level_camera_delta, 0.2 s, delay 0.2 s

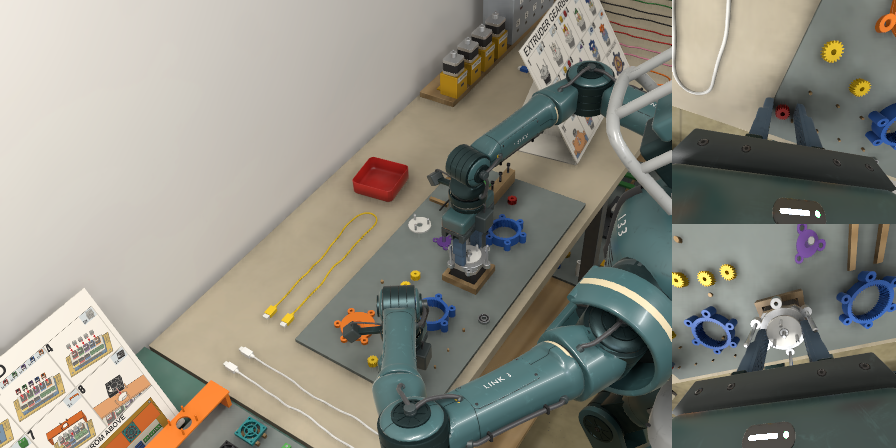R 140 1113 1109, 1 100 0, 62 -1 79, 46. L 2 1166 845, 0 100 0, 41 -1 91, 30. Base. Camera 1193, -7 68 73, 99 10 0

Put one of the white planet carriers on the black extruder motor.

R500502500500500500515 L500500500500500500470 B500500500
